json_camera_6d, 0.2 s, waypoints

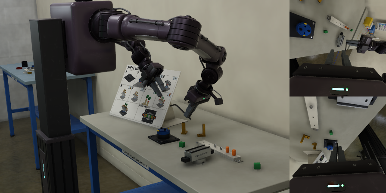R 174 70 1733, -38 74 55, -68 18 -71, 5. L 71 -21 1857, 43 77 -47, 47 -63 -61, 24. Base. Camera 621, -5 -97 -22
{"right": {"position": [0.174, 0.070, 1.733], "rotation": [0.632, 0.641, -0.435, -0.678, 0.184, -0.712], "gripper": 0.005}, "left": {"position": [0.071, -0.021, 1.857], "rotation": [0.768, -0.046, 0.639, 0.472, -0.634, -0.613], "gripper": 0.024}, "base": [0.000, 0.000, 0.000]}

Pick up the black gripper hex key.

{"right": {"position": [0.151, 0.056, 1.764], "rotation": [0.528, 0.718, -0.453, -0.732, 0.113, -0.672], "gripper": 0.000}, "left": {"position": [0.071, -0.021, 1.857], "rotation": [0.768, -0.047, 0.639, 0.471, -0.635, -0.613], "gripper": 0.024}, "base": [0.000, 0.000, 0.000]}
